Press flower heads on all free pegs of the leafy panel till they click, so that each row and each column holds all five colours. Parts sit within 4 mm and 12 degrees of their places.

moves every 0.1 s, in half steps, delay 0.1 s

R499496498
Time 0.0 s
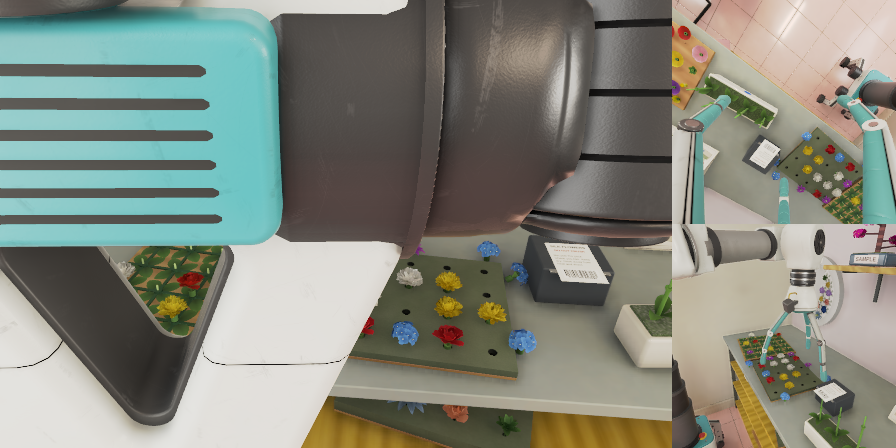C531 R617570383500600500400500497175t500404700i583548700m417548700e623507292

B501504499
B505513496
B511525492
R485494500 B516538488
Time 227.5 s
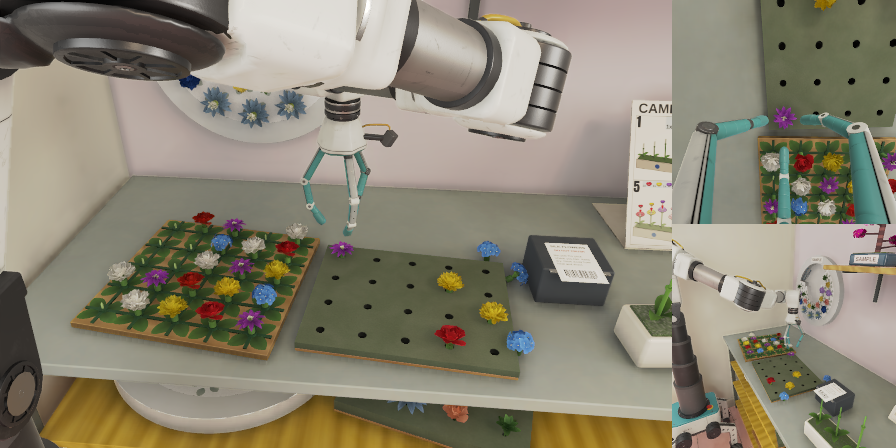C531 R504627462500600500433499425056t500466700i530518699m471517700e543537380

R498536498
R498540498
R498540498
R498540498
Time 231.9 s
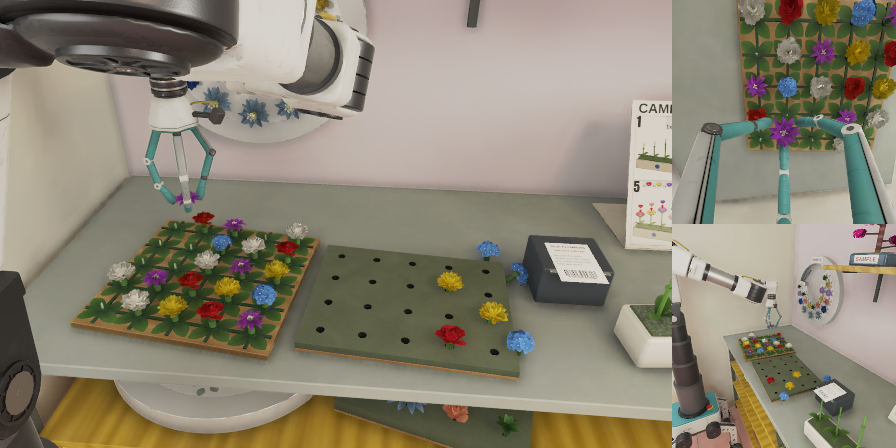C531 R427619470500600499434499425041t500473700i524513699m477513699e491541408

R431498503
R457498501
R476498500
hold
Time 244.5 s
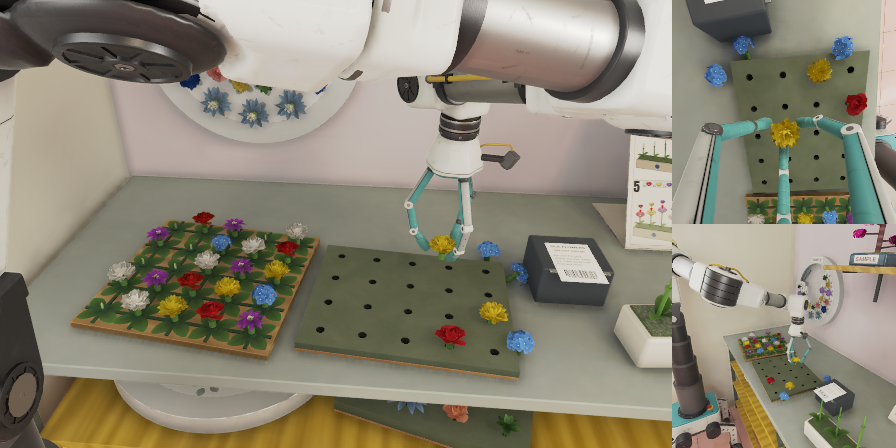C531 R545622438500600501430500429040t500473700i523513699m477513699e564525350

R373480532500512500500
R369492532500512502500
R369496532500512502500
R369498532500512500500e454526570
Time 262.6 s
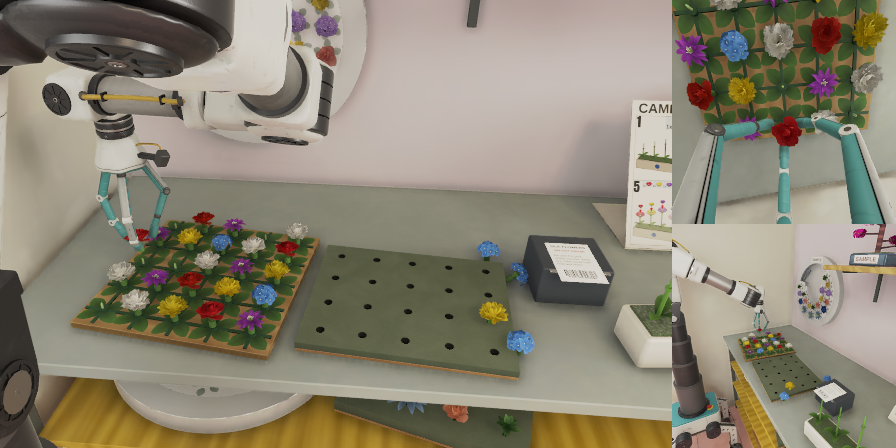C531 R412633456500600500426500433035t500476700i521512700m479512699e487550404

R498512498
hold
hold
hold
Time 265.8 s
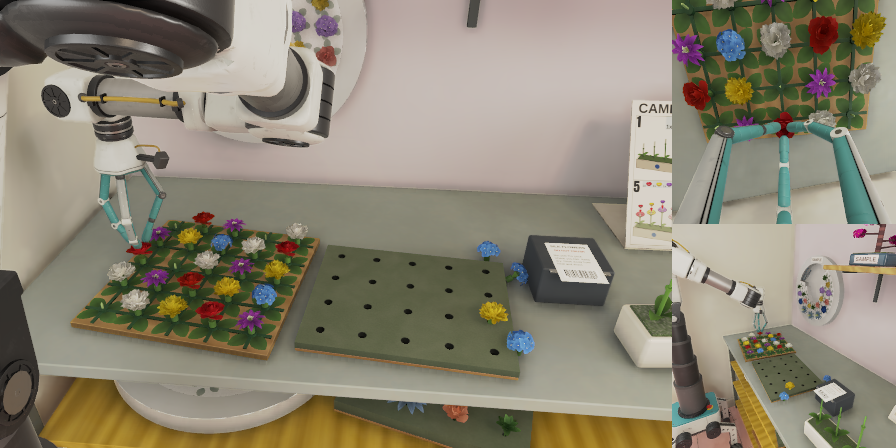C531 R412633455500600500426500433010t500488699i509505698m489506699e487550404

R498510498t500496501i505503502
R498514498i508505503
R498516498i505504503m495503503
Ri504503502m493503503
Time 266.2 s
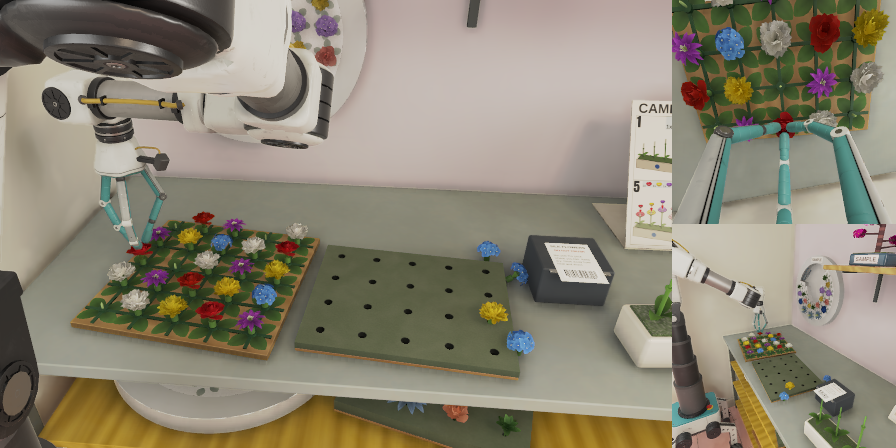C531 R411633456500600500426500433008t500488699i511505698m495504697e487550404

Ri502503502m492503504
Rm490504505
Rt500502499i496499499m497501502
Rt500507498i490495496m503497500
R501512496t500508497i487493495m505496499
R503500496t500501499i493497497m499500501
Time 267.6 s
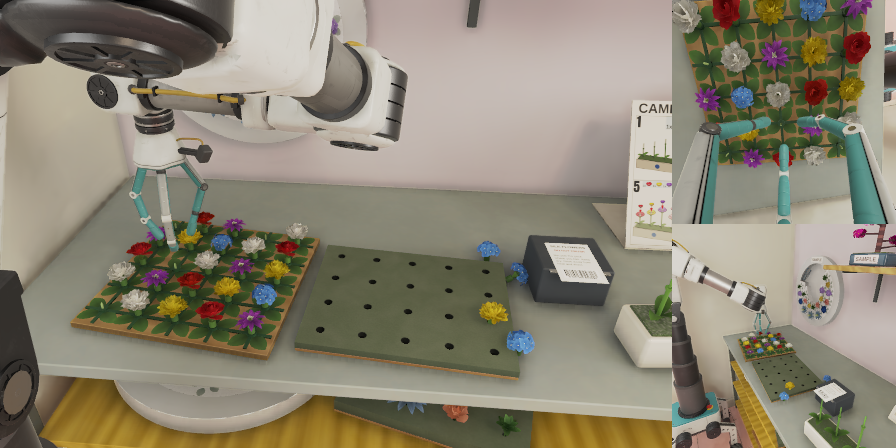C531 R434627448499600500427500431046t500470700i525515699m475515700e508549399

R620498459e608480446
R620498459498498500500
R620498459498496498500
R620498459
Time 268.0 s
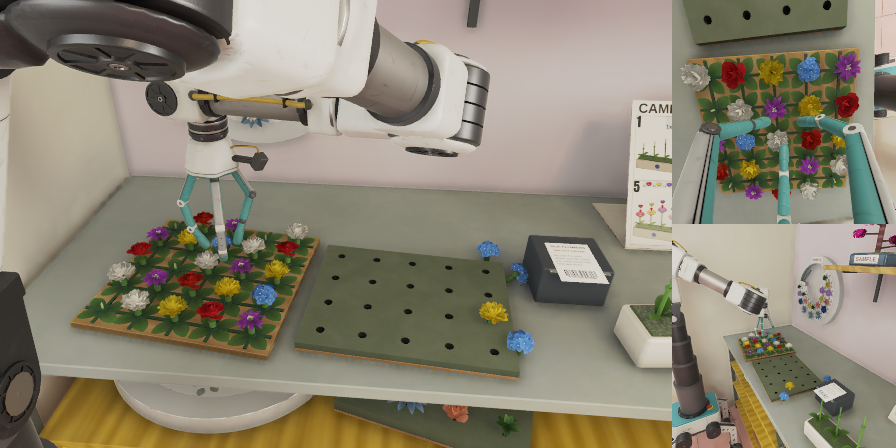C531 R456627441499600500428500430047t500470700i526515699m475515700e528546389

R620498459500496500500
R622496459500496500500
R622498457
R620498457
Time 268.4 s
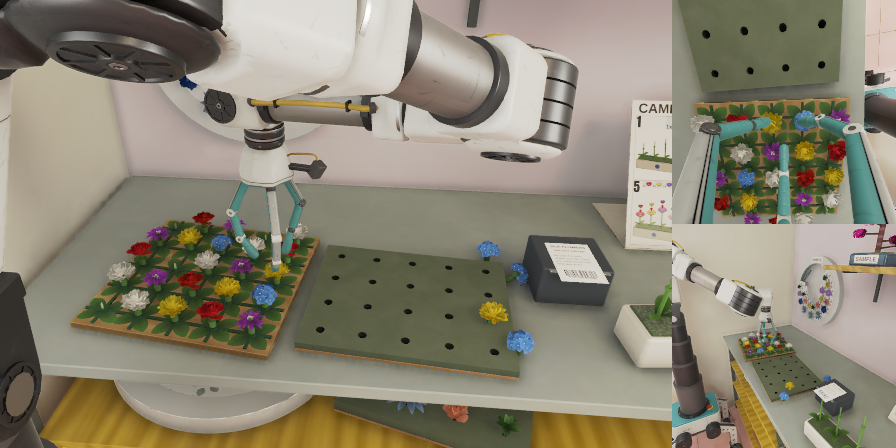C531 R478627434499600500430500429047t500470700i526515699m475515700e545541376

R620498459498498500500
R620498459498496500500
R622498459
R620498459500496498500
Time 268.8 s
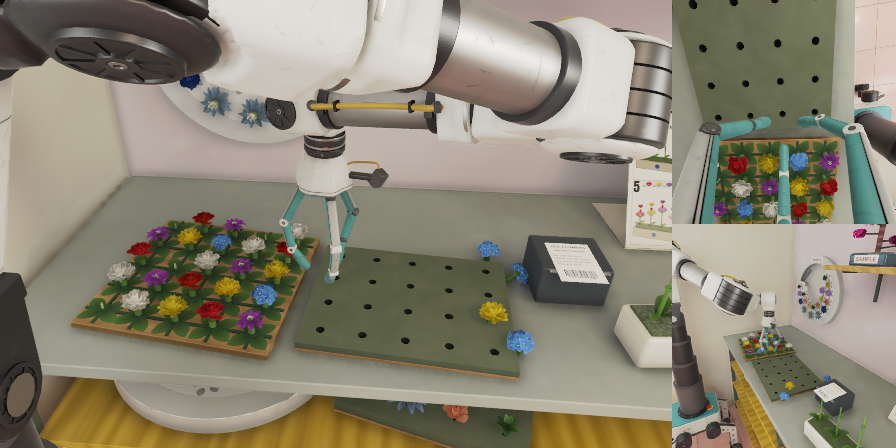C531 R503627425499600499431499427047t500470700i526515699m475515700e560532357

R620496459
R620498459500496498500
R622498459
R622498459500498500500
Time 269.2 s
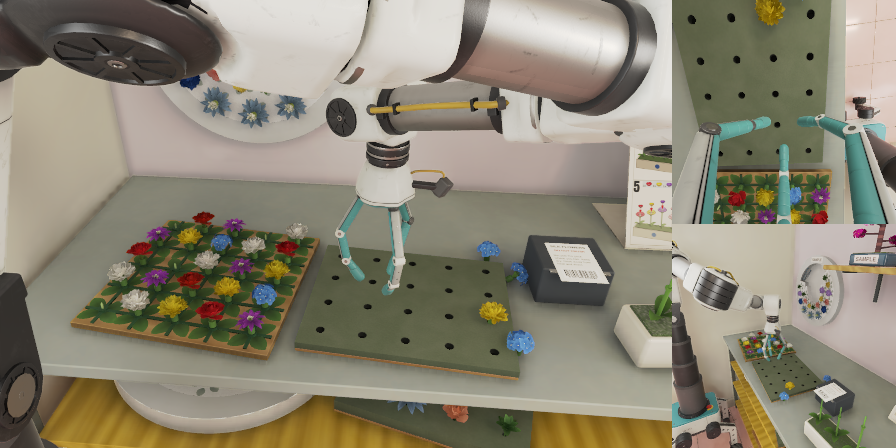C531 R525627418500600500433500426047t500470700i526515699m475515700e567524342

R622496459500498500500
R622496457500496500500
R620496459
R620498459
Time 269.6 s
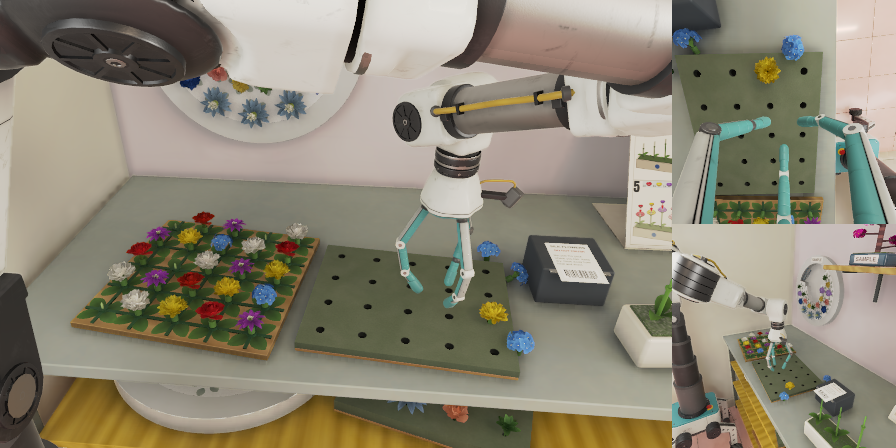C531 R545627412499600500434499425047t500470700i526515699m475515700e570518333

R618500458500498498500
R612508459500496498500
R599516465
R573526475500496500500
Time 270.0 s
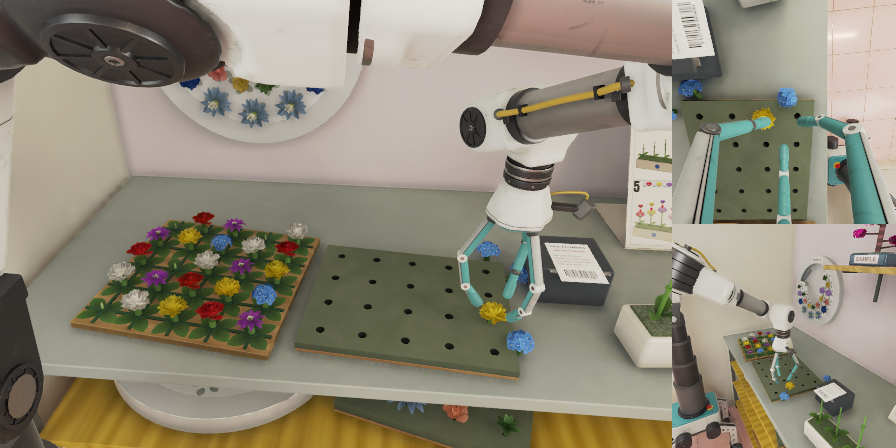C531 R566628405500600500435500424047t500470700i526515699m475515700e571512324

R545532483
R520526491
R507518495500498498500
hold
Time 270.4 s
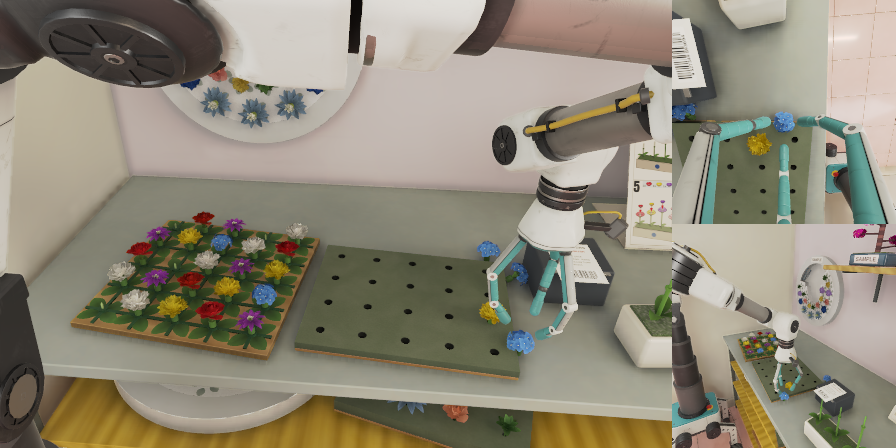C531 R574633402499600500437499423047t500470700i526515699m475515700e571512323

hold
hold
hold
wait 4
R494508499500498500500
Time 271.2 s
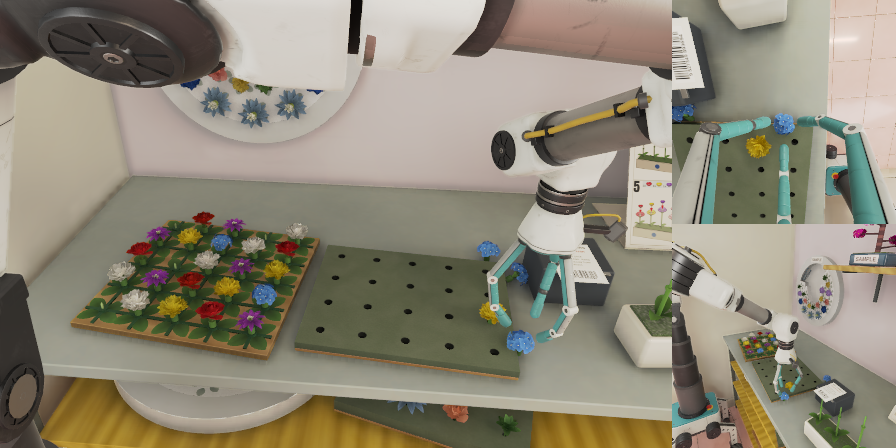C531 R575634402500600500437500422047t500470700i526515699m475515700e571512324

R490520498500494500500
R490530498500492500500
R494534499500492500500
R496532499
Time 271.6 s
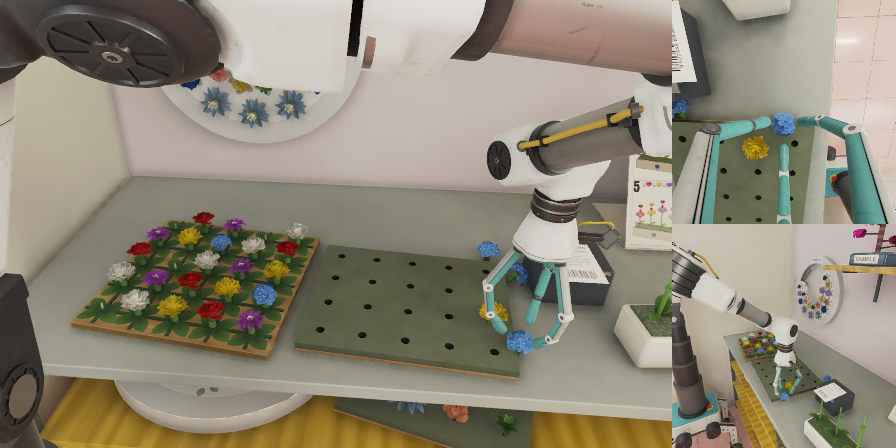C531 R574638402499600500440499420047t500470700i526515699m475515700e571514325

R496528497e497512518
R498516498
hold
hold
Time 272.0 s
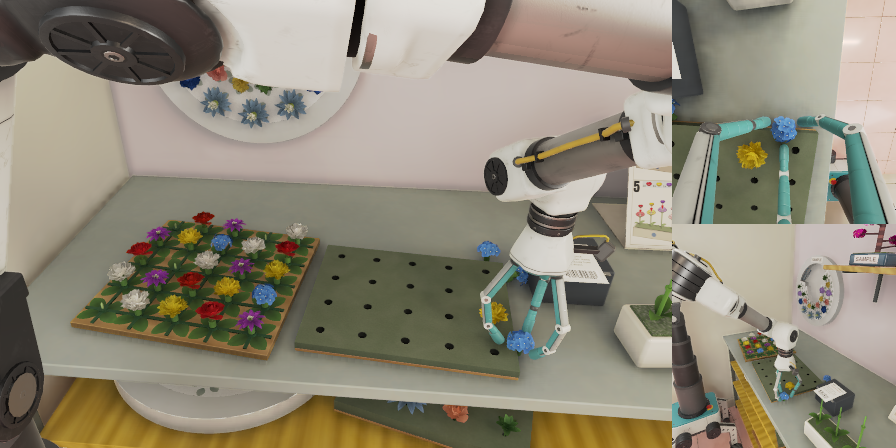C531 R574643402499600499441499419047t500470700i526515699m475515700e571516327

Rt500503500i498499500m502499500
Rt500503499i497498499m503498499
hold
Rt500501500i499499500m501500500
Rt500502501i499499501m501500501
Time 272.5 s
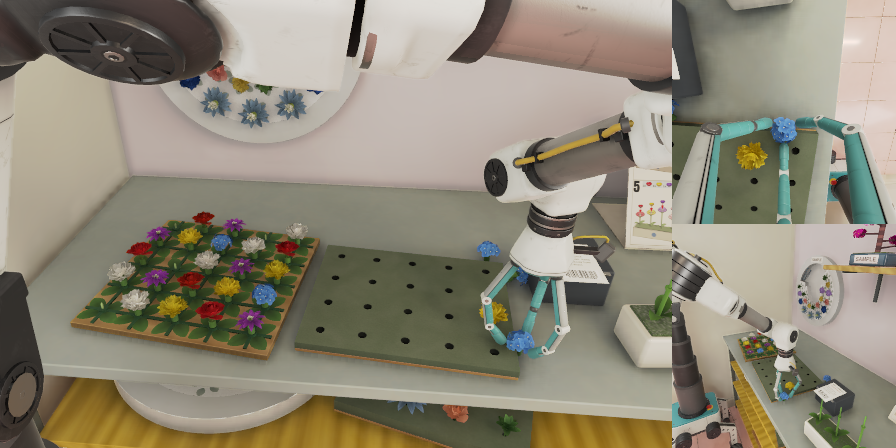C531 R574643402499600499441499419041t500473699i523513699m477513699e570516328

Rt500501500i499499500m502499500
R496498497t500502499i497499499m503498499
Rt500503499i497498499m503498499
hold
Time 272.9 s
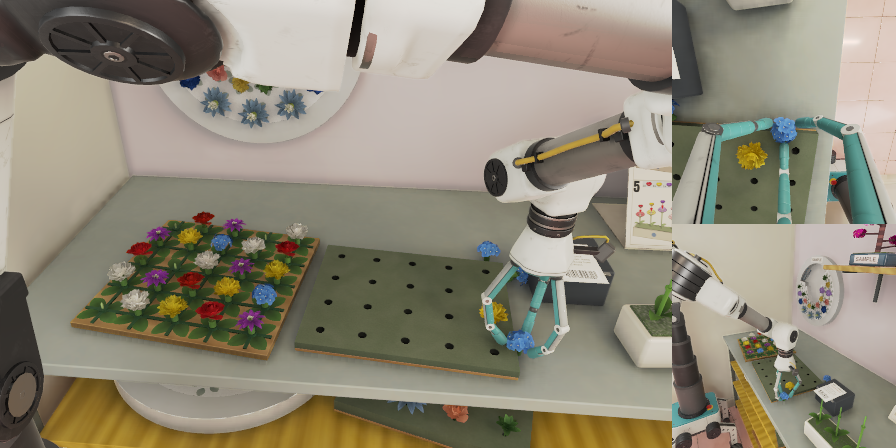C531 R574643402499600499441499419039t500474699i522513699m478513699e570516328

Rt500502500
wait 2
R498486500
R498470500
R498444500
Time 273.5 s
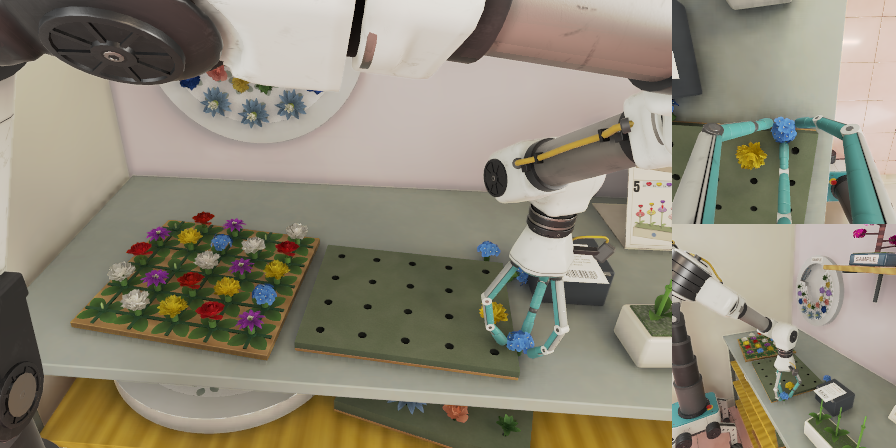C531 R573643402499600499441499419038t500474699i522512699m479512699e571516327

R496422499
R483400507500498500500
R464392521
R435406540500496500500
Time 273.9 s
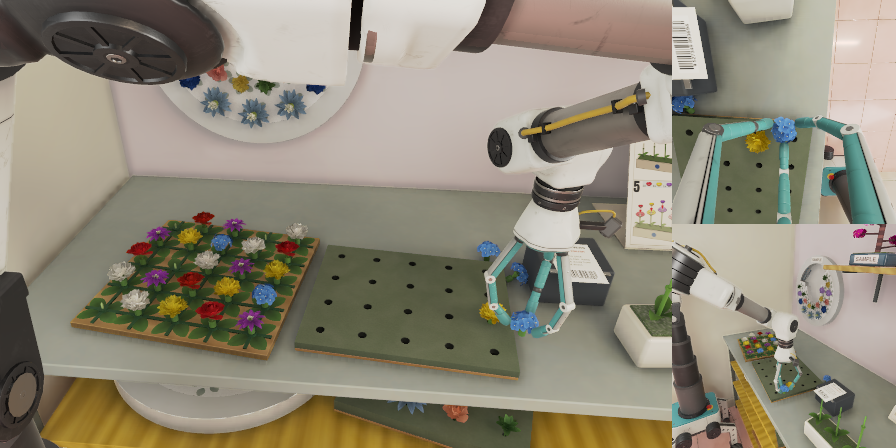C531 R573631403500600500441500419038t500475699i522512699m479512699e571511323

R412434557i498499500
R396464570
R388484577500498500500
R386494577
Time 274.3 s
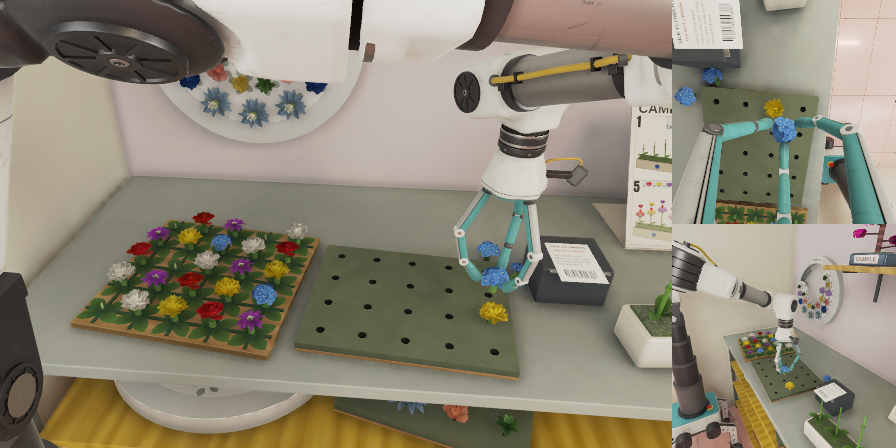C531 R559618412500600500443500418038t500475699i522512699m479512699e571512327

R384496577500496500500e480542588
R387496575
R386496577500496500500
R387498575
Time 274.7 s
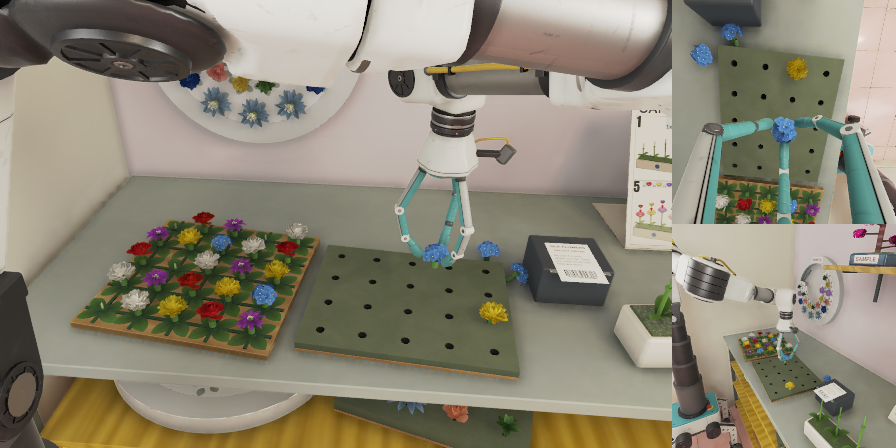C531 R539617426500600500444500417037t500475699i522512699m479512699e568520343

R386498577
R387498575502498500500
R385498575502496500500
R385496575e438526597
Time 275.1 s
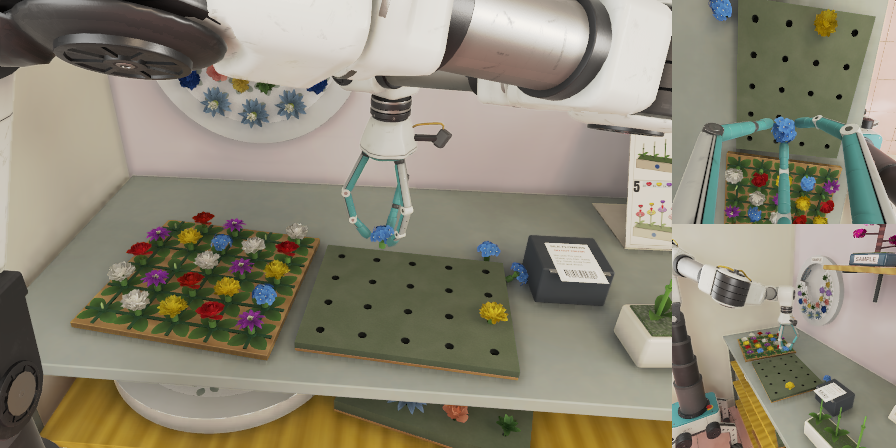C531 R519617440500600499445499416037t500475699i522512699m479512699e560528360

R387496575
R386496577502498500500
R387498575
R387498575502496498500
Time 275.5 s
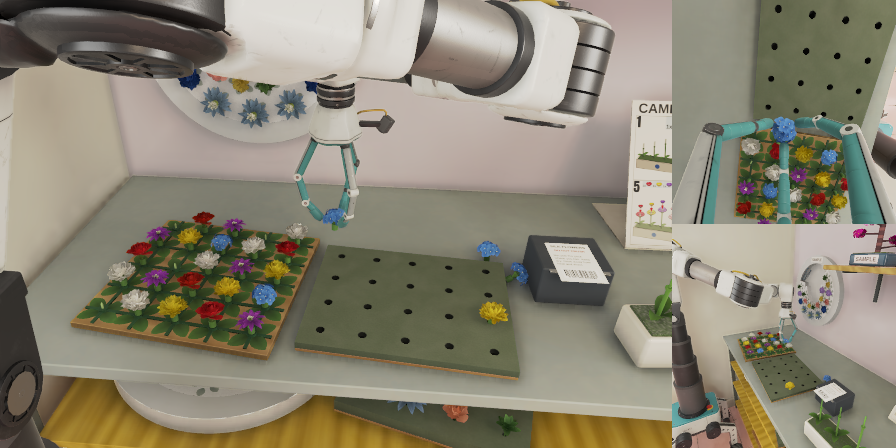C531 R496617456499600500447499415037t500475699i522512699m479512699e544533381

R387498575
R394498570500496500500
R403496563
R423496550
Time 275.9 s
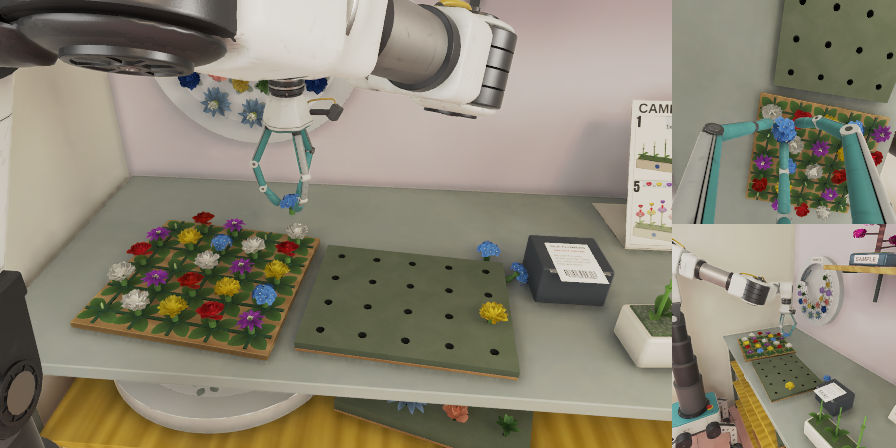C531 R477617470500600499449499414037t500475699i522512699m479512699e527536396

R441496537502498500500
R464496523
R478496511502498500500
hold
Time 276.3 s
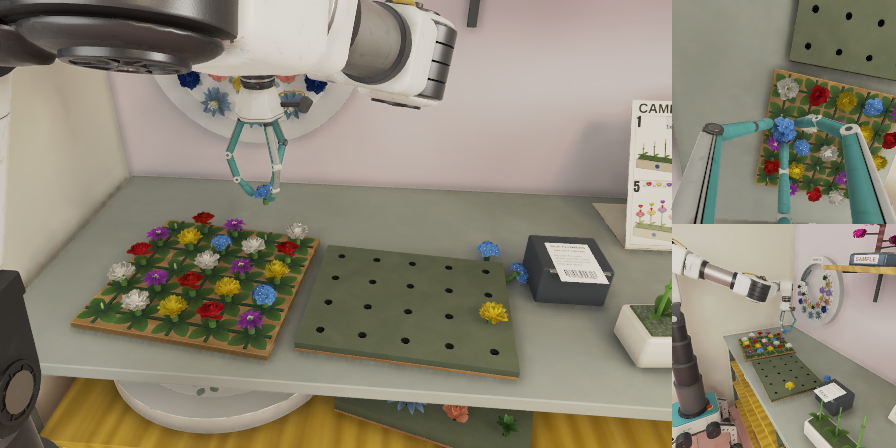C531 R468617476499600499449499414037t500475699i522512699m479512699e519536400

hold
R498498500
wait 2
Ri498500500
hold
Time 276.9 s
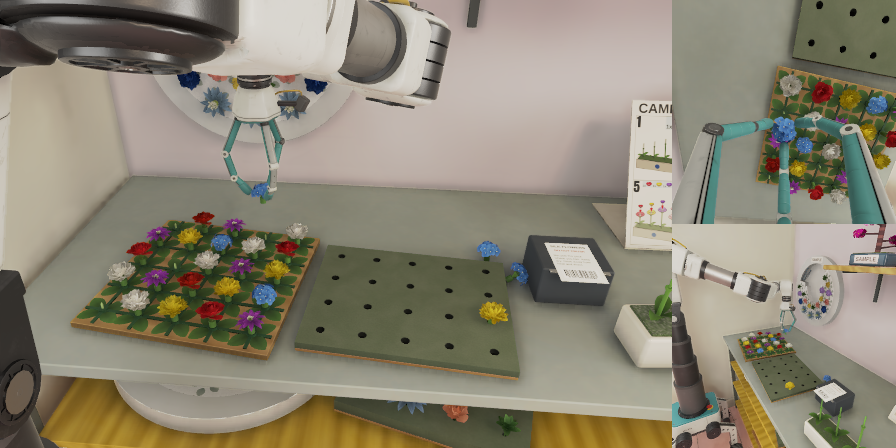C531 R467617477499600500450500413037t500475699i522512699m479512699e518536401

hold
R498514498i498499499
R499534496
R499560496
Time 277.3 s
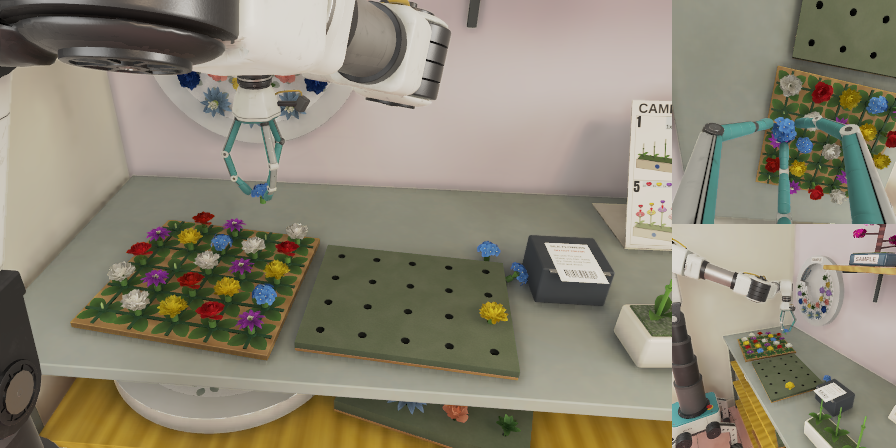C531 R467618477499600500450500413037t500475699i522513699m479512699e518536401

R498574498e482526499
R498574498
R496560497
R496542497
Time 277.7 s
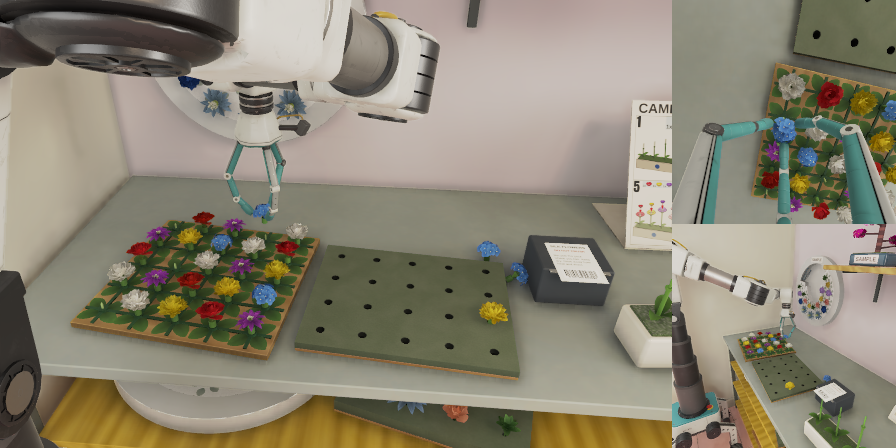C531 R467631477499600500450499414037t500475699i521513699m479512699e515542400

R499526496
R498512498
R498504498
hold
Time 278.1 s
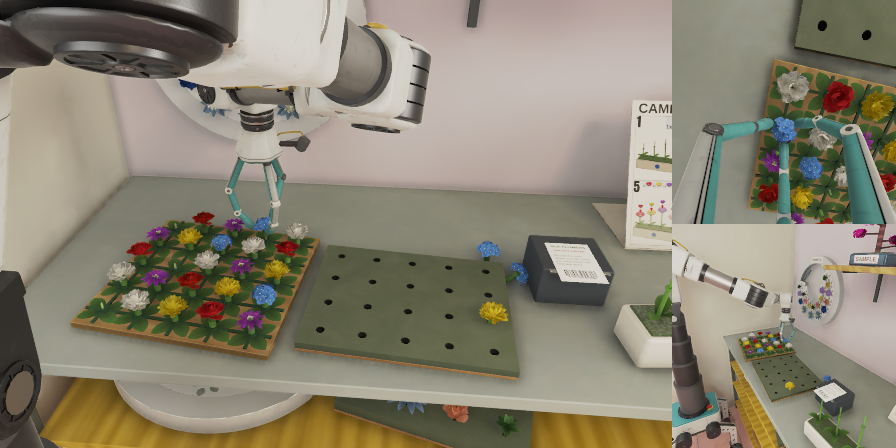C531 R467636477499600500450499414037t500475699i521513699m479512699e514543400

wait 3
Ri499499500
hold
hold
R498502498t500501500m501499500
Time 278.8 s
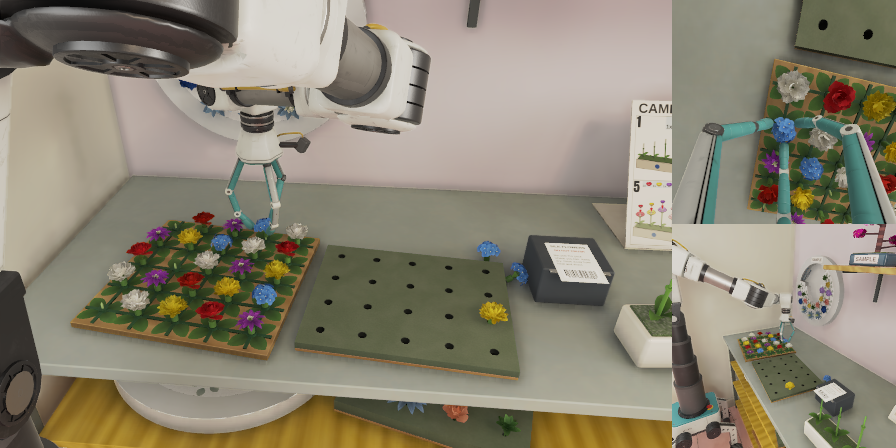C531 R467637477499600500450500413037t500475699i522512699m479512699e514543400

R498506498t500501500i499500500m500499500
R498506498t500499500i501501500m499501500
Rt500498500i502501500m499501500
Rt500497500i502501500m498502500
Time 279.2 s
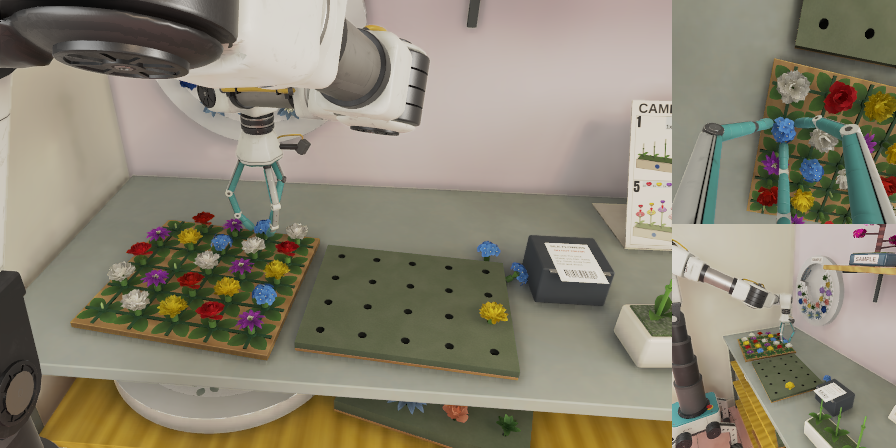C531 R467638477499600500450500413039t500474699i522513699m478513699e513544399

hold
Ri501501500
R498496500
R498486500m499500500
R498476498t500503500i498499500m502499500
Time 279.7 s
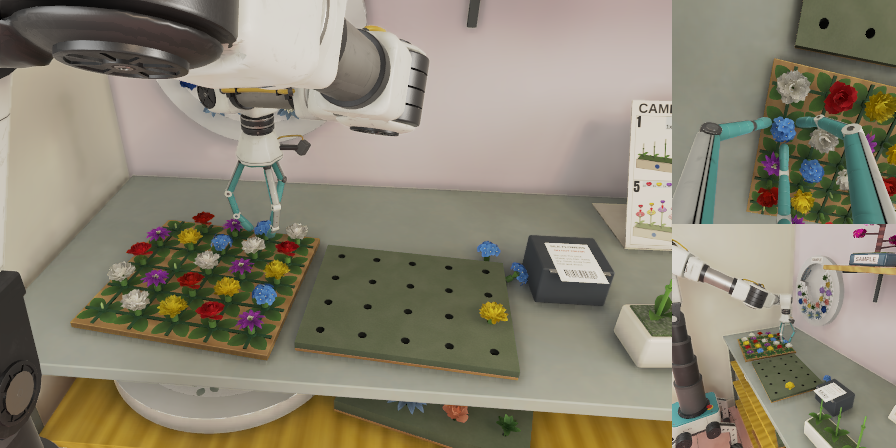C531 R467638477499600500450500413043t500472699i524514699m476514699e513544399

R498468498t500508500i493496500m507496500
R500468500t500512500i490494500m510494500
R500476500t500512500i490494500m510494500
R500486500t500504499i495497499m505497499
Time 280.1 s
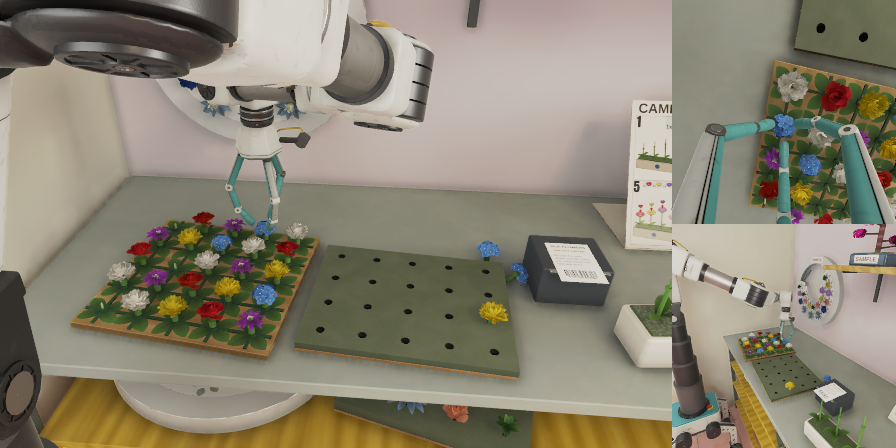C531 R467634477499600500450500413029t500480699i518511699m482510699e515542400

R498496498t500514495i482489493m518490493
R498500498t500502500i498499500m502499500
R496504497t500508498i490494497m510494497
R498506498t500495502i505504503m495503503
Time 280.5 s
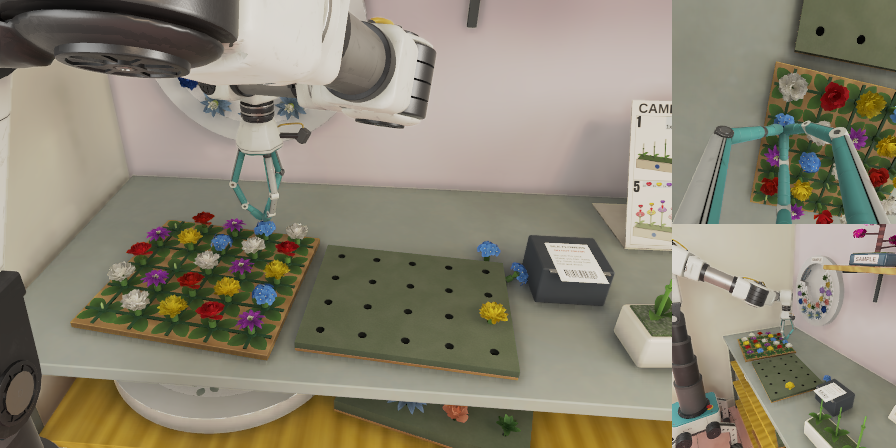C531 R467632477499600500450500414001t500492697i505503696m495503696e515542400

R498508498t500497502
R498510498
R498510498t500499501
R498514498i503502502
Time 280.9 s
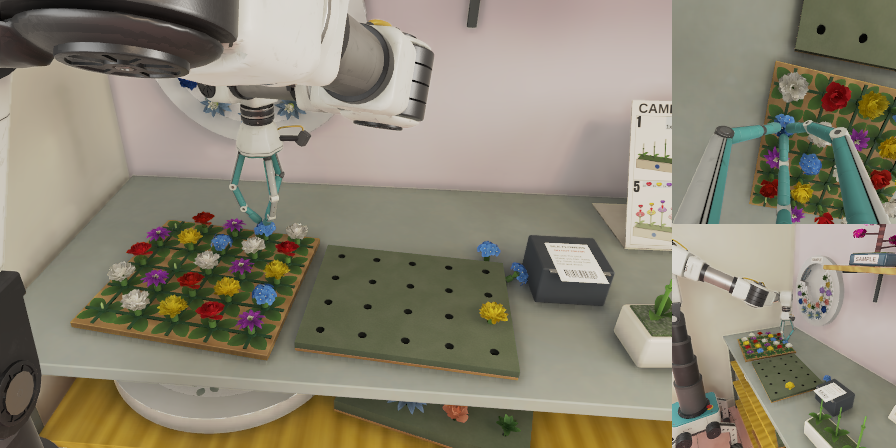C531 R467634477499600500450500414009t500488700i508505698m490505699e514542400

Ri503502502
Ri504502503
hold
Ri505502504
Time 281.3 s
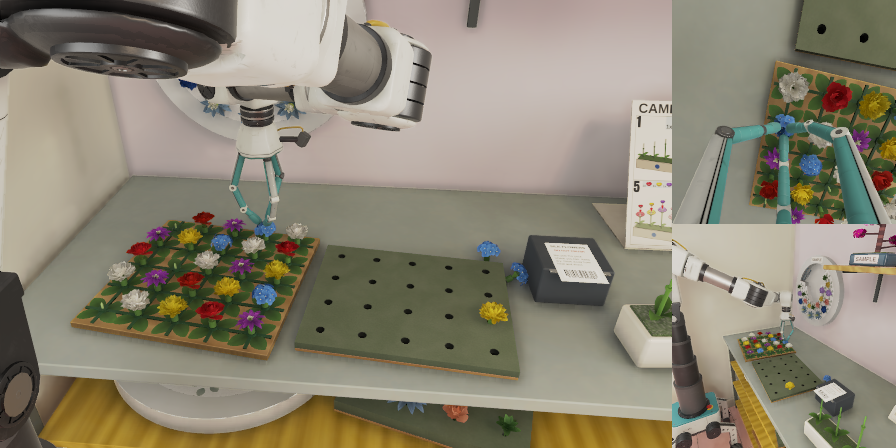C531 R467634477500600500450500413010t500488700i509505697m490506699e514543400

hold
R498508498t500496499i509504504m497502500
R501496496t500491500i515508504m492505501
R505482493t500486500i522512504m488507501
R526466480500504500500t500484500i529516502m485508500
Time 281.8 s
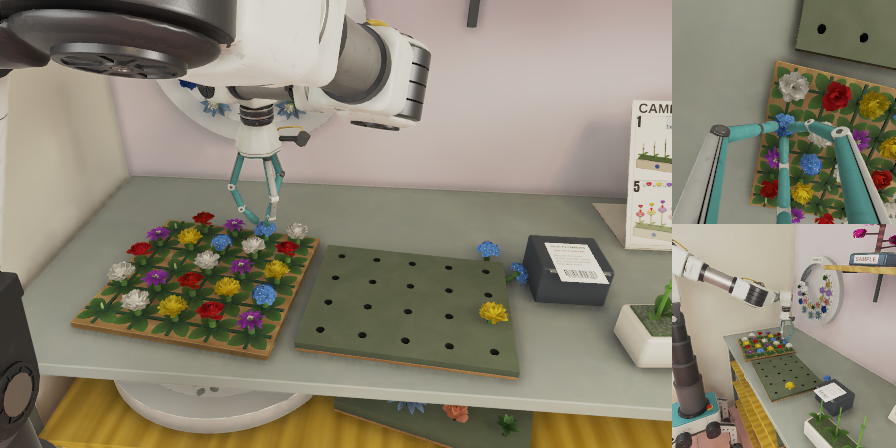C531 R467634477500600500450500413024t500481699i516509700m485509700e514543400

R548454465500508500500t500488500i513508499m488507500
R577460448500510500500i501501498
R595474436500510500500i494497499
R606488430500512500500e598484431
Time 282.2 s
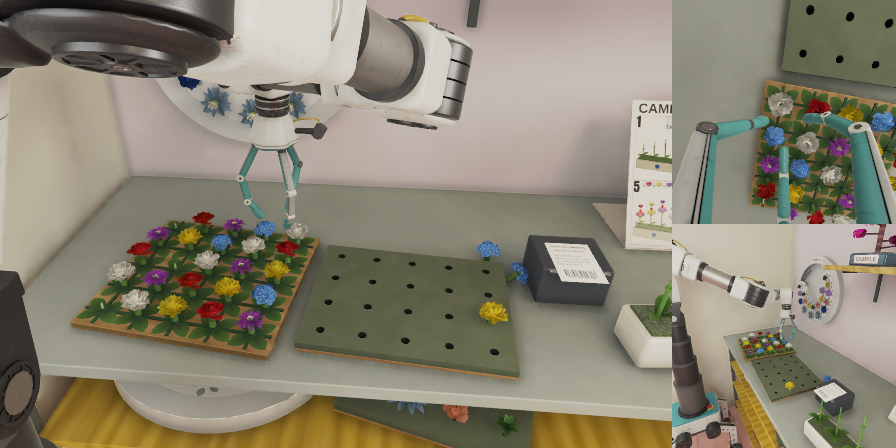C531 R477627471500600500446500416057t500467699i533519700m471517700e524540395

R609494428500512500500
R609498428498512500500
R609498428498512500500
R609496428498512500500
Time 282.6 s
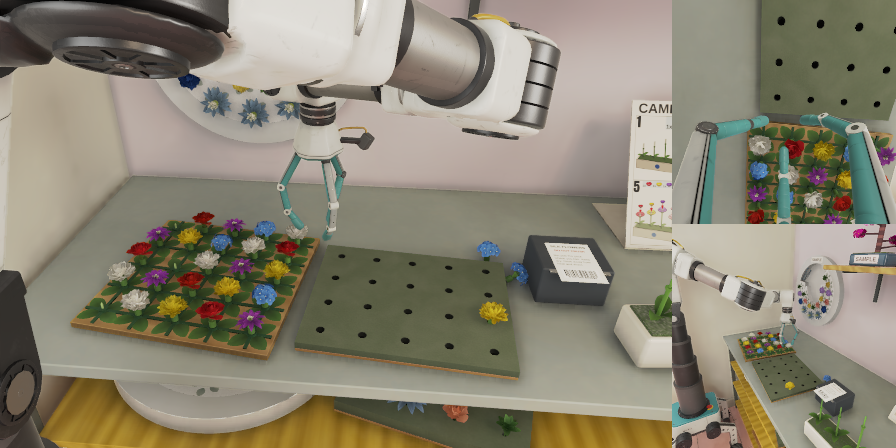C531 R497627458500600500440500420055t500467699i530517700m471517700e541537382

R609498428500512500500
R609496428500510500500
R609498428500510500500
R609496428498512500500
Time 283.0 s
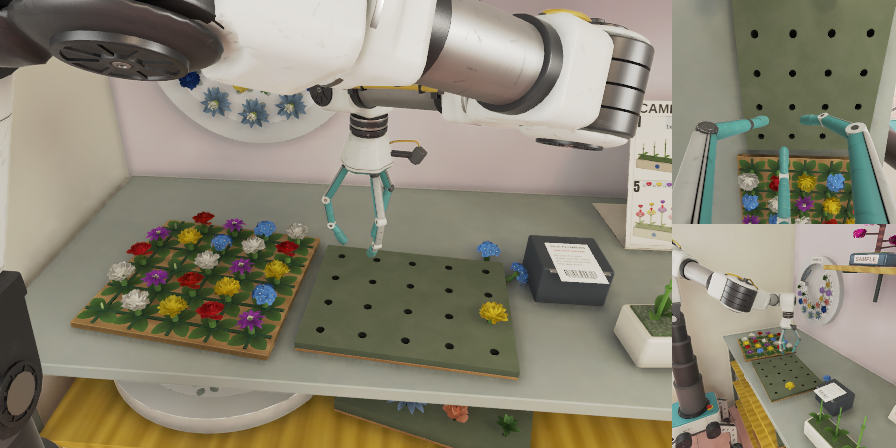C531 R517627446499600500434500424055t500467699i530517700m471517700e554534366

R609498428498512500500
R608496430498512500500
R609498428500510500500
R609498428500512498500
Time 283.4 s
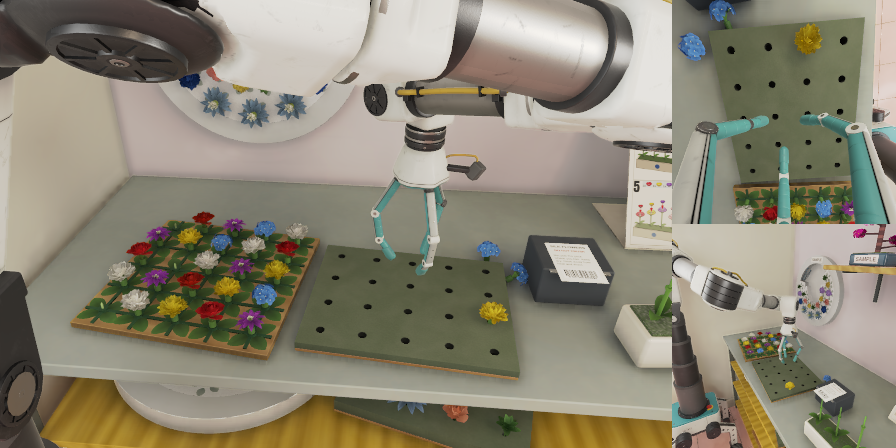C531 R537627433499600500429499430055t500467699i530517700m471517700e563528351

R607498428500512500500
R602500433500512500500
R593504440500512500500
R570510453500510498500
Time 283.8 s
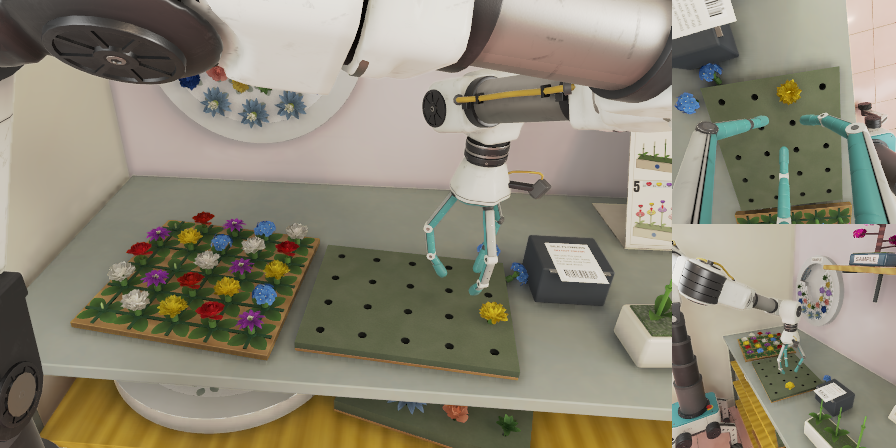C531 R556627421499600500424499435055t500467699i530517700m471517700e569520337

R550514466500510498500
R528514480500510500500
R514510490500508500500
hold
